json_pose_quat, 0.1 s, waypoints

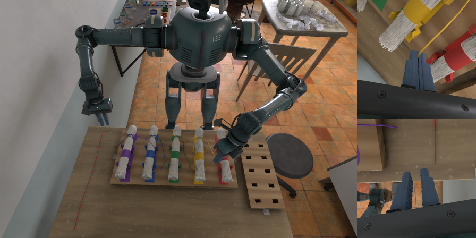R 388 -441 59, 25 5 -97, 17 -99 -1, 14. L 579 65 116, 23 -32 -92, -46 80 -40, 0. Base. Camera 838 -95 771, -56 1 -83, -2 100 2
{"right": {"position": [0.388, -0.441, 0.059], "rotation": [0.015, -0.988, -0.082, -0.130], "gripper": 0.014}, "left": {"position": [0.579, 0.065, 0.116], "rotation": [0.072, -0.256, 0.945, -0.192], "gripper": 0.000}, "base": [0.000, 0.000, 0.000]}

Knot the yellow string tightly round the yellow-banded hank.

{"right": {"position": [0.384, -0.458, 0.050], "rotation": [0.007, -0.991, -0.041, -0.127], "gripper": 0.015}, "left": {"rotation": [0.070, -0.255, 0.946, -0.190]}, "base": [0.001, 0.000, 0.000]}
